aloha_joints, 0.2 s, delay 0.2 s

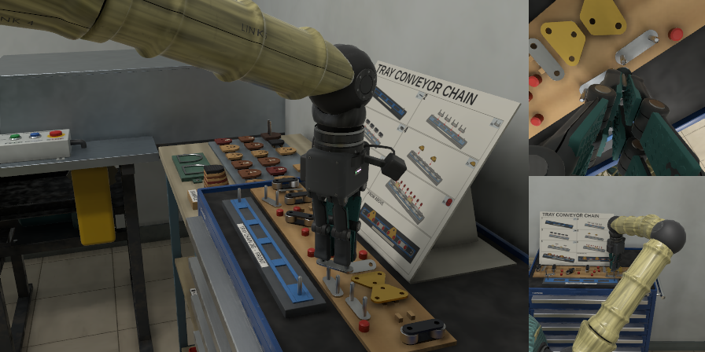R joints 144 33 29 95 -47 -69 73, 772 -297 1044, 1 -1 -100, -70 -72 0, 5. Torso joints 535. Camera 568 -935 1400, 15 92 -35, 99 -17 -1
[2.513, 0.580, 0.506, 1.656, -0.817, -1.206, 1.280, 0.04, 0.535]

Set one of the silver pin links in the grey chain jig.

[2.610, 0.481, 0.396, 1.801, -0.702, -1.071, 1.869, 0.00, 0.535]
